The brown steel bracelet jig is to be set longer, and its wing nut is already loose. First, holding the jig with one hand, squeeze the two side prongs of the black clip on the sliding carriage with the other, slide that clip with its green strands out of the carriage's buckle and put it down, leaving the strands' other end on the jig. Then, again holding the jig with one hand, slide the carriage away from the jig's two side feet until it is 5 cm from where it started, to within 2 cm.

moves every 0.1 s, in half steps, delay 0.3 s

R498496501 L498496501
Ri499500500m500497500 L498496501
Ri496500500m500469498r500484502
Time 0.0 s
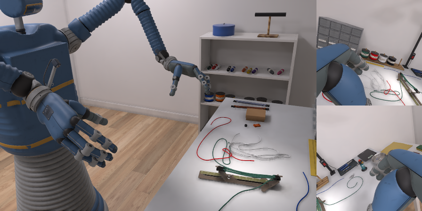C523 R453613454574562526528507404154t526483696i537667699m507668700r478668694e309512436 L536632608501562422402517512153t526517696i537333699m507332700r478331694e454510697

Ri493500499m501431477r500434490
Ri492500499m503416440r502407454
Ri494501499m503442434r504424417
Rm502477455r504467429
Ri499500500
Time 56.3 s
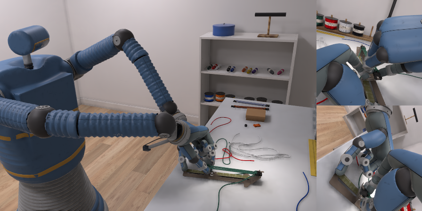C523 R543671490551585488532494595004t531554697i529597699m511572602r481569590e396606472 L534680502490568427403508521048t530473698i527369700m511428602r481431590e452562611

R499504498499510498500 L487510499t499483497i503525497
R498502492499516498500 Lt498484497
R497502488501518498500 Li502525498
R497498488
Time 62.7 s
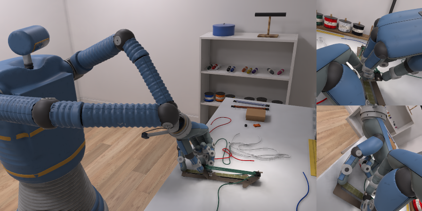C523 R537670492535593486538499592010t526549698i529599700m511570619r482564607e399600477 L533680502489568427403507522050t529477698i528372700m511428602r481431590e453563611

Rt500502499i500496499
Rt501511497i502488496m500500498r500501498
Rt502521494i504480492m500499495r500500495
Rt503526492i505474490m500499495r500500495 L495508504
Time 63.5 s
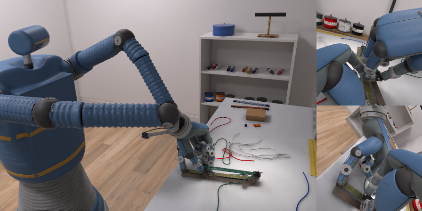C523 R537670493536592486538499592003t526552697i530592700m511570615r482565602e399600477 L533680502489568427403507522050t529477698i528373700m511428602r481431590e453563611

Rm500500495r500501496
Rt505524493m500500495r500501496
R492506500502500499500m500500495r500501496
R492506500504500499500
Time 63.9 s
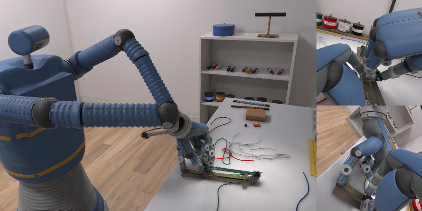C523 R537670493536592486538499592003t525552697i530592700m511570608r481566596e399600477 L533680502489568427403507522050t529477698i527372700m511428602r481431590e453563611

R491510498508500498500m500502497r500502498
R491512498510500497500
R491516498512498497500
R489520499512498497500e505550503
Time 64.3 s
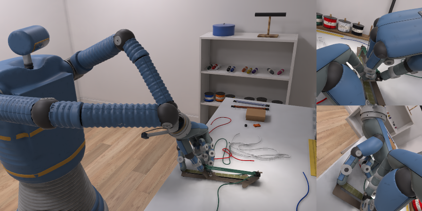C523 R537670493536592487538498592003t525552697i530592700m511570603r481567591e399600477 L533680502488568427403507522050t529477698i527373700m511428602r481431590e453563612

R490520503510500497500e510546505
R491522505508500500500e510542512 Le508522498
R495520510506500500500
R496520514
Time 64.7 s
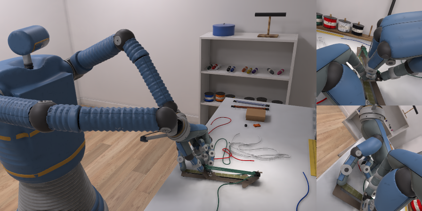C523 R537670493538592492538492592004t524553697i530592700m511572601r481569590e397604473 L533680502488568427403507522050t529477698i527373700m511428602r481431590e453563612

Lt498491499i500508499
R496520516 Lt499488499i501511499r500500501
L494510502t499481498i501518498m500500502r500501502
L492510502t500475497i502524498m500500501r500500501
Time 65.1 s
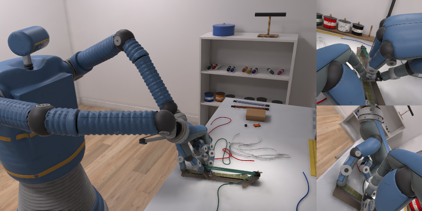C523 R537670493539592494539489592004t523553697i530592700m511572601r481569590e397605473 L533680502488568427403507522051t529477698i527373700m511428602r481431590e453563612

L490508503
R496522514 L490510503t500476497m500500499r500499499
L488510503t499478497i501521497
L488510503t499481497i501519497
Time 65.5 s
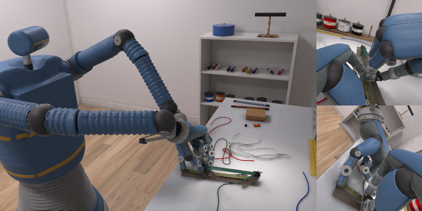C523 R536670493539592494539490591004t523552697i530592700m511572601r481569590e397604473 L533680502488568427403507522049t529476698i527373700m511428603r481431591e453563612

L488510503t499483498i501518498m500500499
Lt499484498i501517498
Lt499485498
Lr500500499
hold
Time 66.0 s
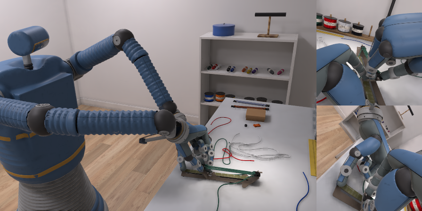C523 R536670493539592494539490591004t523552697i530592700m511572601r481569590e397604473 L532680502489568427403508522048t529474698i527372700m511428602r481431591e453563611

Lt499484498i501520498
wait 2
R496520509501498502500
R495520506497498503500
R494520502493498504500
R493520498489498505500
R492520494489498505500
R491520490489498505500
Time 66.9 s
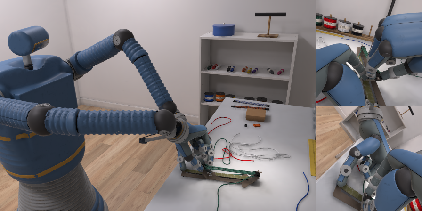C523 R536670493538592493539490592004t523552697i530592700m511572601r481569590e397604473 L532680502489568427403508522048t529474698i527371700m511428601r481431590e453563611

R490520486 L493510506
R489522482
R488522481494500502500 L493508504
hold
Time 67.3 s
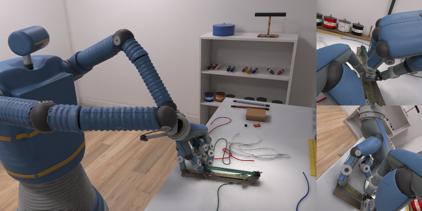C523 R536670493537592489538496592004t524553697i530592700m511572601r481569590e398602475 L532680502489567427403508522048t530474698i527371700m511428601r481431590e452563611

hold
hold
hold
R493522490501500502500
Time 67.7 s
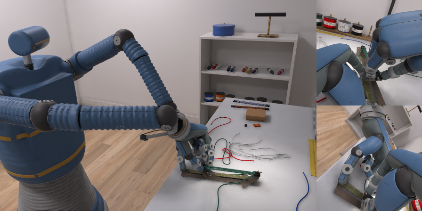C523 R536670492536592488538497593002t525555697i529595700m511572601r481569590e398602475 L532680502489567427403508522048t530474698i527371700m511428601r481431590e453563611

R495524497504500501500
R497524503508500498500
R496524507508502498500
R497526511510502497500
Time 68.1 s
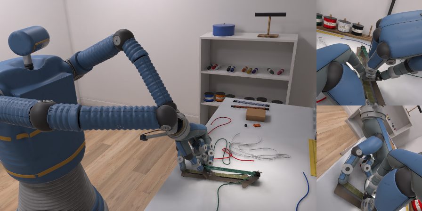C523 R536670492537592489538496593002t525556697i529595700m511572601r481569590e398602475 L532680502489567427403508522048t530474698i527371700m511428601r481431590e452563611

R498526515510500497500 L490510503
R499526517510500497500
R500526523508498498500 L493510504
R500526523
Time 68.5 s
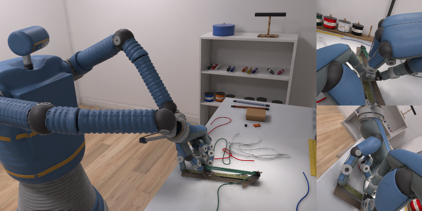C523 R536670492538592493539491592003t524554697i529594700m511572601r481569590e397604473 L532680502489568427403508522048t529474698i527371700m511428601r481431590e453562611

R500526523
hold
hold
hold
